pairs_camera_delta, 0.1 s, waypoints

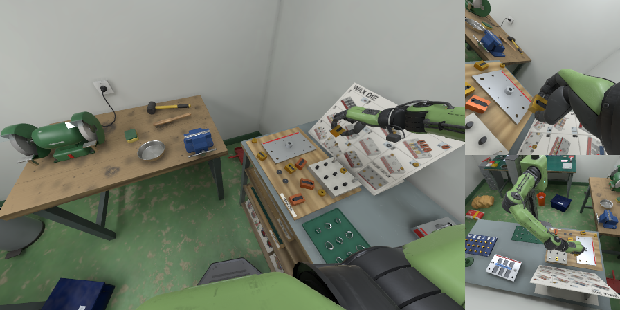R 431 -103 626, -8 36 93, -59 -77 25, 29, tips 14 25 124, 23 69 125, 6 69 125, -10 43 56. Base. Camera 607, 0 -64 -77

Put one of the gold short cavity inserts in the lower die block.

position x=+4 y=-4 z=-13 rotation rx=-3.7 ry=-1.8 rz=-4.4 grip=-15 thumb thumb_x=+2 thumb_y=+19 thumb_z=-5 index index_x=-1 index_y=-7 index_z=-2 middle middle_x=+0 middle_y=-10 middle_z=-3 ring ring_x=+0 ring_y=-1 ring_z=+0 | base forward=+0 left=+0 turn_left=+0.1
